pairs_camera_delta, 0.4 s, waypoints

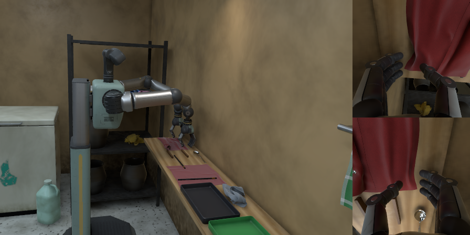R 72 191 2117, -5 97 23, 94 -3 34, 36, tips 0 -28 145, 23 26 147, 0 26 147, -23 26 147. L 9 140 2312, -4 97 23, -95 4 -30, 36, tips 0 28 145, 23 -26 147, 0 -26 147, -23 -26 147. Base. Camera 691, 6 -97 -23

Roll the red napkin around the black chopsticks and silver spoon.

R: position x=-6 y=+10 z=+0 grip=-1 thumb thumb_x=+0 thumb_y=+0 thumb_z=+0 index index_x=+0 index_y=+0 index_z=+0 ring ring_x=+0 ring_y=+0 ring_z=+0 | L: position x=-3 y=+11 z=+2 grip=+1 thumb thumb_x=+0 thumb_y=+0 thumb_z=+0 index index_x=+0 index_y=+1 index_z=+0 middle middle_x=+0 middle_y=+0 middle_z=+0 ring ring_x=+0 ring_y=+0 ring_z=+0 | base forward=+0 left=+0 turn_left=+0.0
